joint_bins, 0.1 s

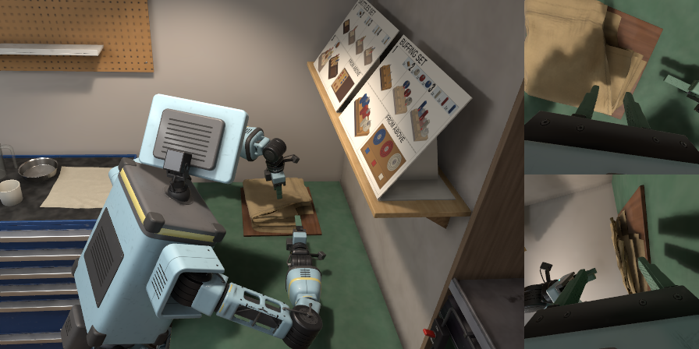R joints 94 37 -87 100 -113 -4 91, 579 12 92, 45 89 -7, -3 -6 -100, 90. L joints 131 33 -92 91 91 -91 43, 576 167 166, 16 4 -99, -26 -96 -8, 44. Torso joints 375. Base. Camera -190 -1099 1241, 40 73 -56, 89 -45 4

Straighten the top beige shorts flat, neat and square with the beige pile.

128 128 127 128 128 127 128 208 125 124 125 126 125 130 131 103 129 128 128 128
